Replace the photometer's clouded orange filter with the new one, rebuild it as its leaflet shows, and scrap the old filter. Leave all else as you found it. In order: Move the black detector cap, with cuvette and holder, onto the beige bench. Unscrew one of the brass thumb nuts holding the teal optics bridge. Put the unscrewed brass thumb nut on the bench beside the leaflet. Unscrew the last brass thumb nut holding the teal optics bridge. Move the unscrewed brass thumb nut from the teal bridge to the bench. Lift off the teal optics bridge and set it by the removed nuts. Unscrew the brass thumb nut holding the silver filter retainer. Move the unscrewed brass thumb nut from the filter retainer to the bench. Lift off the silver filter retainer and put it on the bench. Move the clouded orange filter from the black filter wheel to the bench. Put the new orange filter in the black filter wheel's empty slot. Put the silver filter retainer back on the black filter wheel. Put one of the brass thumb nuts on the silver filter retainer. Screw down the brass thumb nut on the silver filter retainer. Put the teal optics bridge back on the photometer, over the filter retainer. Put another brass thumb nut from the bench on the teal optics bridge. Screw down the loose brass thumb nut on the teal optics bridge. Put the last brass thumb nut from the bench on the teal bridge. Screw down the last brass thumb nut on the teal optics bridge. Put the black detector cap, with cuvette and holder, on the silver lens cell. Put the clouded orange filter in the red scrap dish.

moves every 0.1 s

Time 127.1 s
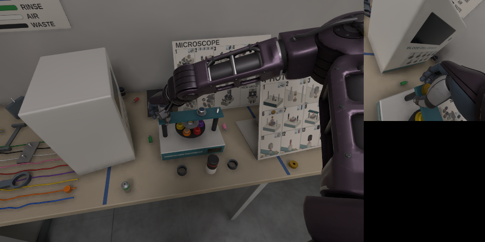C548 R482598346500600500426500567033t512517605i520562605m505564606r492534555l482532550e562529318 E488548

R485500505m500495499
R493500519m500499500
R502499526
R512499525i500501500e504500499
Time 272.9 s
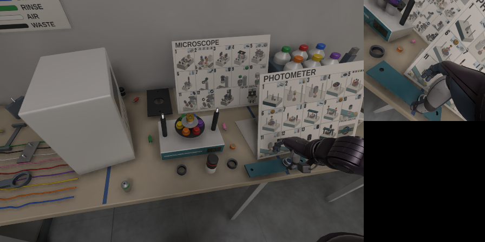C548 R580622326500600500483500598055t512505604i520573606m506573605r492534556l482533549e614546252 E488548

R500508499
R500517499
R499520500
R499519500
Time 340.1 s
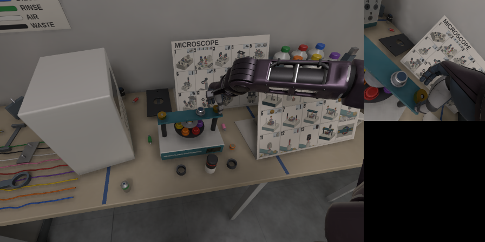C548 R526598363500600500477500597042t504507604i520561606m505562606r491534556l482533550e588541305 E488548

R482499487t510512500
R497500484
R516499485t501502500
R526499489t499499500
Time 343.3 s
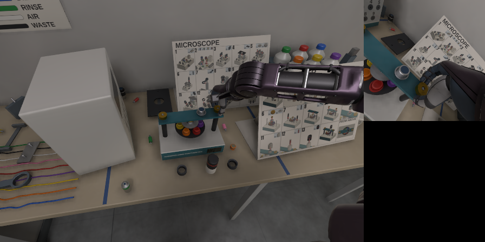C548 R529598359500600500477500597032t513517604i520561605m505561605r491534556l482533550e592542302 E488548

hold
Rm500501500
R499500498
R500500492
R503500488
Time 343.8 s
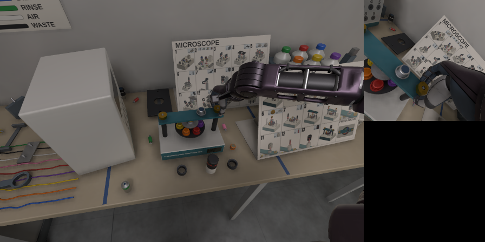C548 R529598358500600500477500597033t513517605i520562605m505562605r491534556l482533550e593542301 E488548

R512500494
R520500502m500496500
R515500510i499494500m499495500
R501500515i499493500m500499500
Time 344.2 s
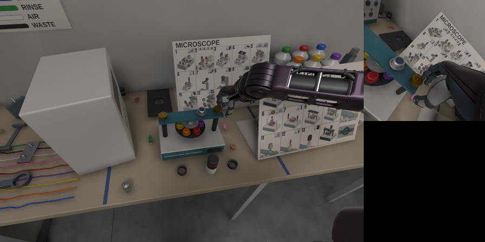C548 R535598359499600500477500597033t513517604i520563605m505562605r491534556l482533550e596543298 E488548

R484500514i500498500
R472499509e480493519
R470499501i500501500
R472498493
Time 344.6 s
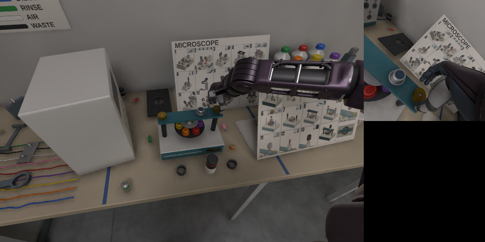C548 R526599363500600500477500597042t506507604i520561605m506562605r491534556l482533550e588541305 E488548

R483499487t509512500
R498500484t503506500
R515500485t500501500
R526499489
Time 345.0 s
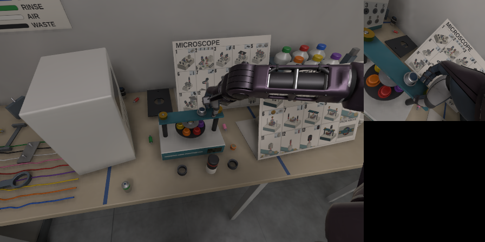C548 R525599357500600500477500597031t514518605i520562605m506562605r491534556l482533550e591541303 E488548

R528499497
R525500505
R516500511m499493499
R502500515i498493500m499498500e493496507
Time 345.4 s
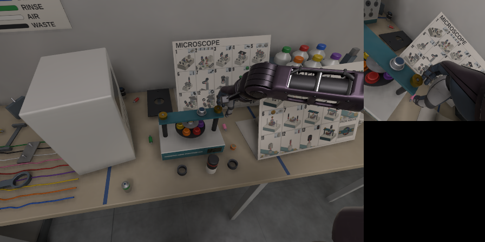C548 R535598359499600500477500597033t513517605i520563605m505562605r491534556l482533550e596543298 E488548

R484500514i499498500
R472500510m500501500
R470499501i500501500
R471499493t506506500
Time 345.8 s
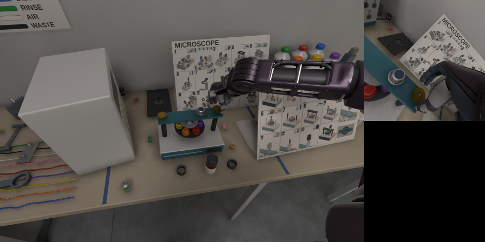C548 R526599363500600500477500597042t505507604i519561605m505562605r491534556l482533550e588541305 E488548

R481499487t510512500
R498500484t504507500
R516499484t501501500
R526499489t499499500
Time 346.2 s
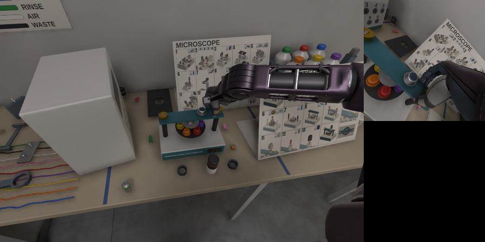C548 R525598357500600500477500597031t514518605i519562606m505562605r491534556l482533550e591542303 E488548

R528499498e517501482
R525500505m499494499
R515501511i499494499m500494499
R501500514i499493499m500499500
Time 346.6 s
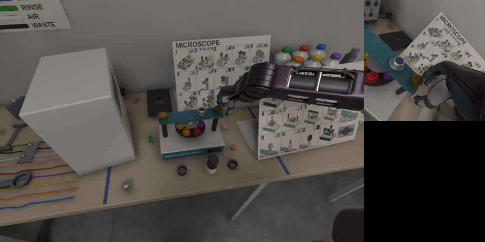C548 R535599359500600500477500597033t513517604i520563606m505561605r491534556l482533550e595542298 E488548

R484499514i500498500
R472499510
R470500501i500501500
R471499493
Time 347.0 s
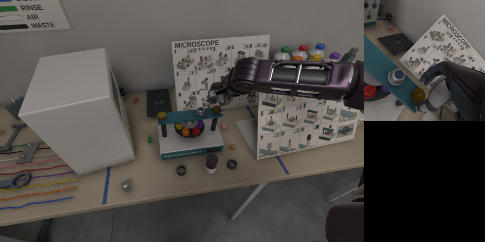C548 R528599363500600500477500597040t505509604i520561605m505562605r491534556l482533550e588541305 E488548

R482499487t510511500
R498500484t504507500e506497494
R516500484t501502500
R526499488t499499500
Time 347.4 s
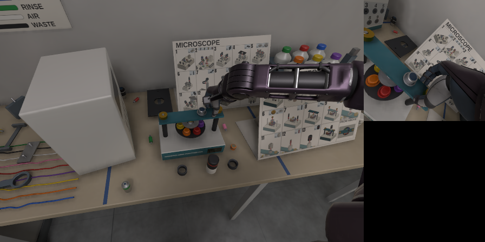C548 R526598357500600500477500597031t514518604i520562605m505562605r491534556l482533550e591541303 E488548

R528499498
R526500506t499499500
R515500511m499494498
R501500514i499494499m500498499
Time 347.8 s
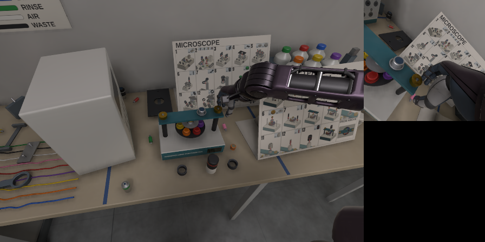C548 R535598359499600500477500597033t513517604i520563605m505562605r491534556l482533550e595542298 E488548

R483500514i500498500
R472499510m500501500
R470499501i500501500
R472499492t506506500e486496512
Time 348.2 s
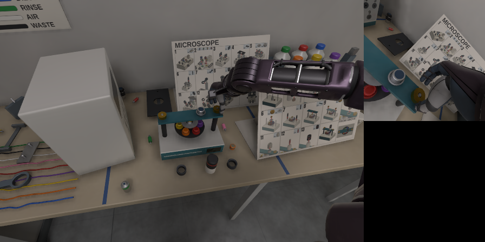C548 R528598363500600500477501597041t505508604i520561605m505562605r491534556l482533550e588541305 E488548

R482499487t510512500e495497504
R497500484t504507500e507499494
R516500485t500502500e517503485
R524499489t499499500e519504482
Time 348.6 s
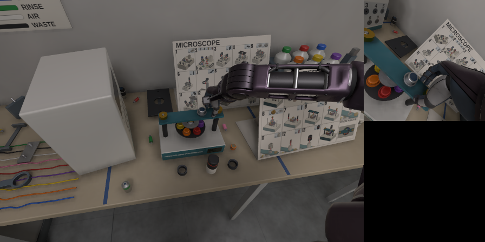C548 R525598357500600500477500597031t514518604i520562605m505562605r491534556l482533550e591541303 E488548

R516499500e510501490
R503500509
R498500508m500494499
Rm500498500
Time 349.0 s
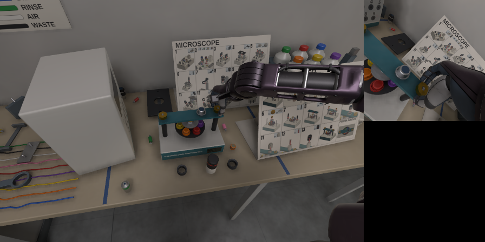C548 R529598359500600500477500597033t513517604i520562605m505562605r491534556l482533550e592541302 E488548

hold
hold
R499499499500499500500t500499500m500501500
R499499499500496500500
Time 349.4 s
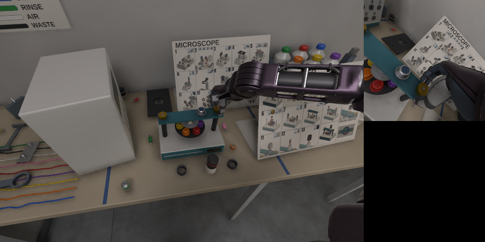C548 R529598359500600500475500597033t513516604i520562605m505562605r491534556l482533550e592541302 E488548

R499499499500487500500
R499500499500477500500
R500500499500467500500
R500500499500461500500
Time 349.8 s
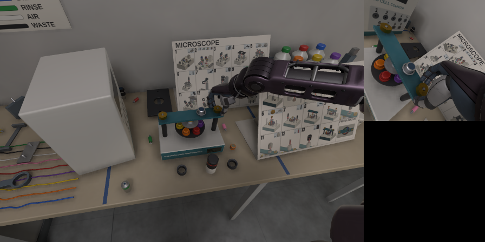C548 R529598359500600499441501580034t513516604i520562605m505563605r491534556l482533550e594542300 E488548

R499499500500459500500
R499499500501458500500
R499500499501458500500
R499500498500458500500
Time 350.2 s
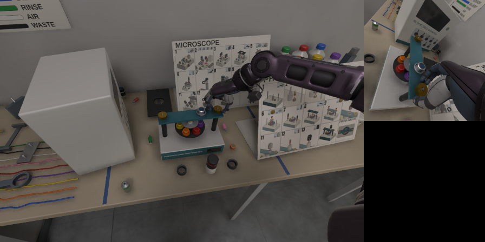C548 R529598359501600500408501538034t513516604i520562605m505563605r491534556l482533550e593545302 E488548

R499499498500457500500e481507519
R498499499500460501500
R498500499500475501500
R499500499
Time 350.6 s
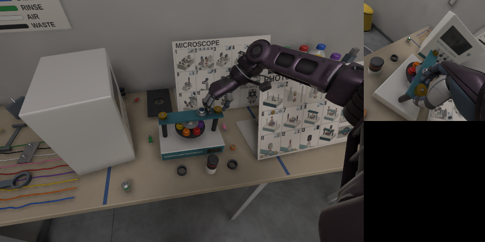C548 R529599358499600499401499485034t513516604i520562605m505563605r491534556l482533550e585548308 E488548

hold
hold
R500500499t500505500i500496500m500496500
R501500500
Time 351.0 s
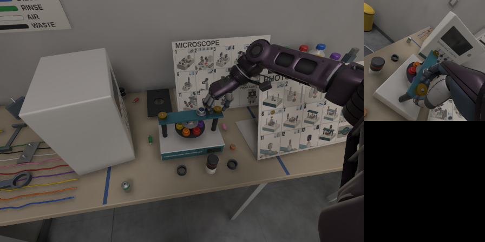C548 R529599358499600500401499485030t513518604i520560605m505560605r491534556l482533550e585548309 E488548

Ri500496500m500496500
R500500499500502499500t499499500i500496500m500496500
R499500499500511499500i500496500m500496500
R499499499500521500500i500496500m500498500
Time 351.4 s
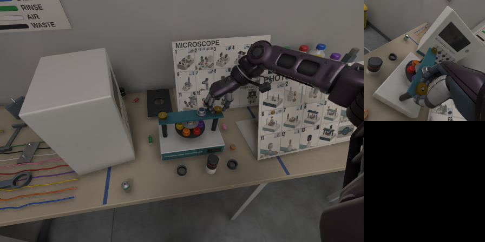C548 R529599359500600499400500496025t512518604i520555605m505556605r491534556l482532550e586548308 E488548

R500499499500526500500t500499500i500496500m500501500e516494485
R500499499501527500500t500504500i500499500m500499500
R500499499501528500500t501512498i499496499m500494498r500500498l500501499
R500500500500528500500t502519495i498492497m500490497l501500498
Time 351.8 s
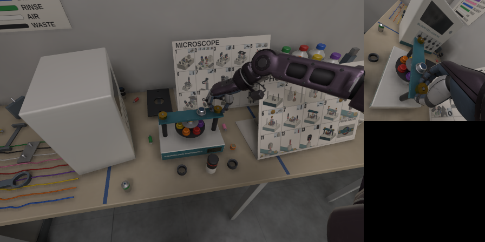C548 R529599359500600500407500537022t513522604i520555605m505557605r491534555l482533549e592545302 E488548

R500500500500527500500t502519494i498490497m500489496r500500497l501500498e507489491
R500499500500527500500t502519494i498489497m499488496l501500498
R500499500500527500500r500500498l501500498
R500500500500527500500t501518494r500500498l500500498
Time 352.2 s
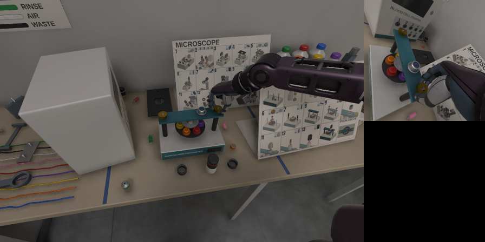C548 R529598359500600500429500570020t514523604i520554605m505556605r492533552l483533547e594541299 E488548

R500500500500527500500r500500498l500500498
R500500500500528500500
R501499500500528499500t500518494r500500498l500501498
R501499500500528499500t499516495i499490497m500489496r500501498
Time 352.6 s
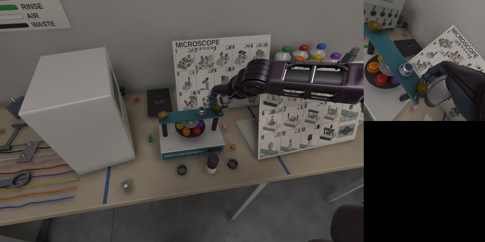C548 R529598359500600500462500593020t514523604i520555605m504556605r492533550l482534544e594540300 E488548

R501499500500528500500t499518494i499489496m500488495
R501499500500528500500r500501499l500501499
R501500499500527499500r500501499
R501499499500526499500t500519494e486494512
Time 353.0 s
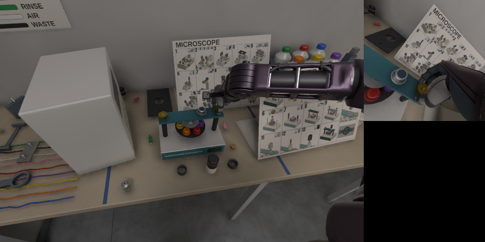C548 R529598359499600500502500600020t512522604i521553605m505556605r492535548l482535543e589539304 E488548

R501499499500517500500
hold
Ri498492498r500501499
hold
R500499499500500500500
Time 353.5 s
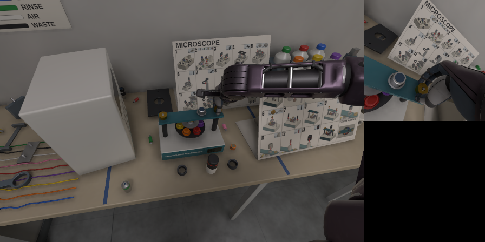C548 R529599359499600501511499599020t512522604i521553605m505556605r492536547l482535543e587538306 E488548

hold
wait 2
R499499499500500500500
Rt503520494i498491497
hold
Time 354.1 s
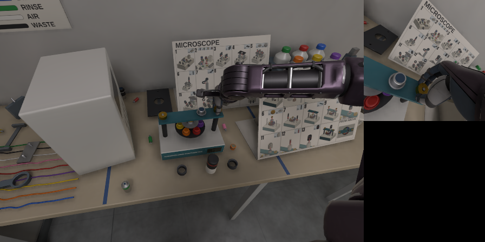C548 R529599359498600501511499599020t511522604i521553605m505556605r492536547l482535543e587539306 E488548

hold
R500499499t503519494i498492497
R501499499499499499500t501509498i499496499m500495498
R502499498499497498500t500499500i500501500m500501500
R502499498500488499500t500498500i500502500m500502500
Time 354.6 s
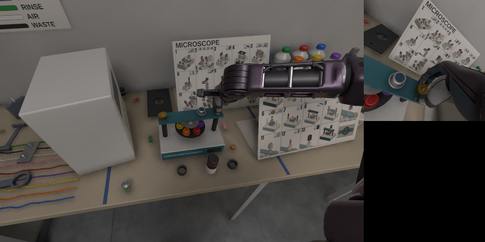C548 R529599359499600500510500600021t512521604i521553605m505556605r492536547l482535543e587539306 E488548

R501500498500476500500t499496500i500504500m500504500
R500500498499464500500t499494500i500509500m500507500r500500501l500500501
R500500498499456500500t500496500i499509500m500505500r500499503l501498503e515501485
R499499499500455500500t501498500i499505500r500497504l500498504
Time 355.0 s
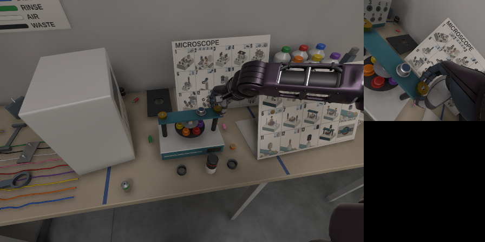C548 R529599359500600499461501592035t512515604i521563606m505563606r492535548l482534544e593540301 E488548

R499499499501456500500t501500500i499500500r500499505l500499502
R499499500501457501500l500500501
R499499500500457501500r500501503l500500501
R499499500500456501500r500500502
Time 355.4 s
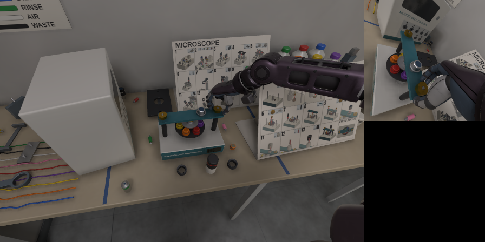C548 R529599359501600499414501551035t512515604i520563606m505563606r492534553l482533547e593542301 E488548

R499499499500452500500l500500501
R498499499500450500500r500500501l501500501
R498499499500463501500l501500501
Rl500500501
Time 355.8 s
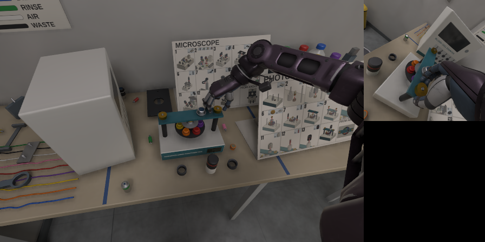C548 R529599359500600499401500488035t512515604i520563606m505563606r492534555l482533548e586547308 E488548

R499499498501497500500l500500502
hold
Rt500503500i500496500m500496500
Rt500505500i500494500m500495500
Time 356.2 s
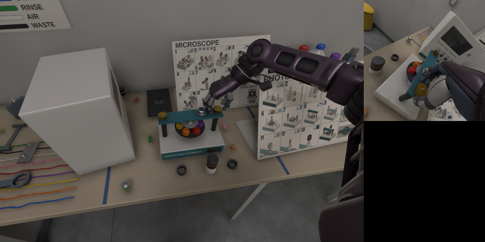C548 R529598359500600500401500486033t512516604i520562606m505562606r492534555l482533550e585548309 E488548

R500500499i500494500m500495500
Rt500504500i500494500m500494500
Rt500499500i500494500m500495500
Rt501500500i500498500m500499500
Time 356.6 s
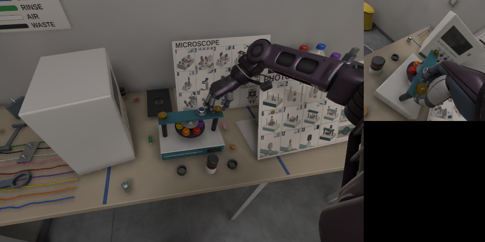C548 R529599359500600500401500486024t512519605i520555606m505556606r492534555l482533550e585548308 E488548

Rt501508498i499496498m500497498
Rt501517496i499493498m500494497r500500498l500500498
Rt502522494i499490497m500490496
Rt502520494r500500498l501500498
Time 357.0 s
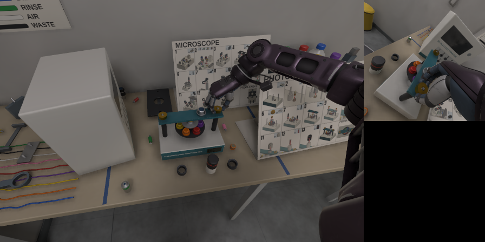C548 R529599359500600500401500486021t512522604i520554606m505556605r492534554l482533549e585548308 E488548

Rt502520494i498488496m500489496r500500498l501501498
R498499499500509500500r500500498
R499499499500520500500r500500498l500500498
R499499499500526500500e515492486
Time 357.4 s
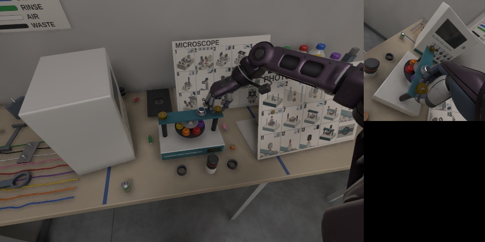C548 R529599359500600500400500505020t511522604i521553605m505556605r492534551l483533546e588547306 E488548

R499499499500527500500t504521494i498490497r499500498l500500498
R499499500500527500500
R500500500500528500500t506521493r500500498l500500498
R500500501500527500500
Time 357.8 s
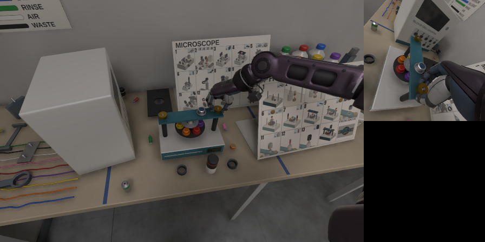C548 R529599359500600499410500544020t510522604i521553605m505556606r492534549l482533544e593544302 E488548

R500500501500527500500
R500499501500521500500t507520493m499488495r500501499l500501499
R500499501500514500500
R501500501500511499500
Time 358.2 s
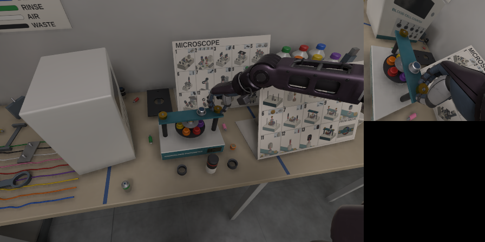C548 R529599359499600499425500566019t511523604i521552605m505556606r492535548l482534543e594542300 E488548

R501500501500510499500
R499500500500500500500m499487495r499501499l500501500
hold
hold
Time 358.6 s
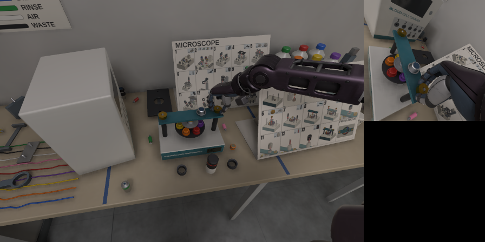C548 R529599358499600500426500568019t511522604i520552605m505556605r491536547l482535543e594542299 E488548

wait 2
Rt507519494m500488495
Rt503510498i499496499m500494498
Rt500499500i500501500m499500500
Rt500498500i500502500m499502500
Rt500496500i500504500m500504500
Rt501492500i500511500m500509500r500500501l500499502
